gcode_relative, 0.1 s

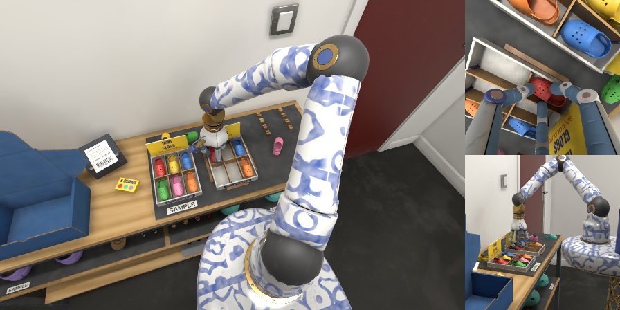R 471 55 52, 0 5 -100, 100 1 0, 29, tips 0 -22 146, 20 11 146, -19 11 146. Base. Head -17 56. Camera 8 130 733, 53 -16 -83, -29 -96 0

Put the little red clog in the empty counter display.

G91 G1 X0.0 Y0.0 Z0.0 A0.0 B0.0 C0.0 S34.9
M100 (middle) -1.5 0.9 -0.2
